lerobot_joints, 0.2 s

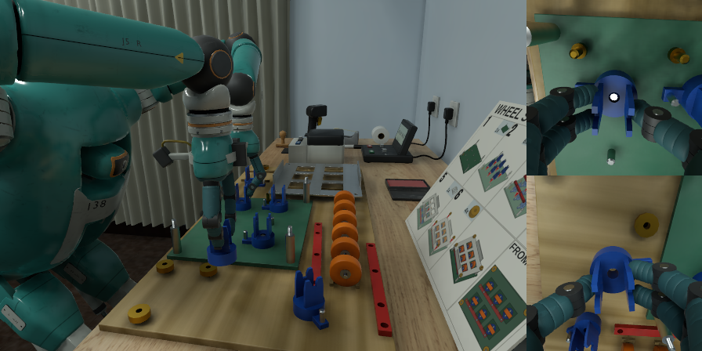R joints 129 79 -91 110 104 -82 -43, 497 -225 860, 1 1 -100, -18 98 1, 23, tips 0 -21 144, 12 19 146, -12 19 146. L joints 137 58 -102 116 -74 69 80, 438 82 816, -3 -1 -100, 100 0 -3, 23, tips 0 20 144, 12 -20 146, -12 -20 146. Torso joints 332. Base. Camera 669 -655 1083, -22 93 -29, 97 22 -4
{"right_j1.pos": 128.6, "right_j2.pos": 79.3, "right_j3.pos": -90.6, "right_j4.pos": 110.4, "right_j5.pos": 104.5, "right_j6.pos": -82.4, "right_j7.pos": -43.3, "right_grip.pos": 18, "right_thumb_x.pos": 0.0, "right_thumb_y.pos": -21.1, "right_thumb_z.pos": 144.5, "right_index_x.pos": 11.5, "right_index_y.pos": 18.9, "right_index_z.pos": 146.0, "right_middle_x.pos": -11.5, "right_middle_y.pos": 19.2, "right_middle_z.pos": 145.9, "left_j1.pos": 137.4, "left_j2.pos": 57.9, "left_j3.pos": -102.1, "left_j4.pos": 116.0, "left_j5.pos": -74.0, "left_j6.pos": 69.0, "left_j7.pos": 80.5, "left_grip.pos": 18, "left_thumb_x.pos": 0.0, "left_thumb_y.pos": 19.6, "left_thumb_z.pos": 144.2, "left_index_x.pos": 11.5, "left_index_y.pos": -20.4, "left_index_z.pos": 146.0, "left_middle_x.pos": -11.5, "left_middle_y.pos": -20.3, "left_middle_z.pos": 146.0, "t1.pos": 332.3, "forward.pos": 0.0, "left.pos": 0.0, "turn_left.pos": 0.0}

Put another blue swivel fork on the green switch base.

{"right_j1.pos": 127.8, "right_j2.pos": 75.3, "right_j3.pos": -87.4, "right_j4.pos": 113.5, "right_j5.pos": 104.2, "right_j6.pos": -83.1, "right_j7.pos": -58.3, "right_grip.pos": 7, "right_thumb_x.pos": 0.0, "right_thumb_y.pos": -0.1, "right_thumb_z.pos": 136.5, "right_index_x.pos": 11.5, "right_index_y.pos": 1.9, "right_index_z.pos": 140.0, "right_middle_x.pos": -11.5, "right_middle_y.pos": 2.2, "right_middle_z.pos": 139.8, "left_j1.pos": 137.3, "left_j2.pos": 57.9, "left_j3.pos": -102.2, "left_j4.pos": 116.0, "left_j5.pos": -74.1, "left_j6.pos": 69.0, "left_j7.pos": 80.5, "left_grip.pos": 6, "left_thumb_x.pos": 0.0, "left_thumb_y.pos": -1.5, "left_thumb_z.pos": 134.8, "left_index_x.pos": 11.5, "left_index_y.pos": -1.4, "left_index_z.pos": 139.0, "left_middle_x.pos": -11.5, "left_middle_y.pos": -1.3, "left_middle_z.pos": 139.0, "t1.pos": 332.2, "forward.pos": 0.0, "left.pos": 0.2, "turn_left.pos": 0.0}
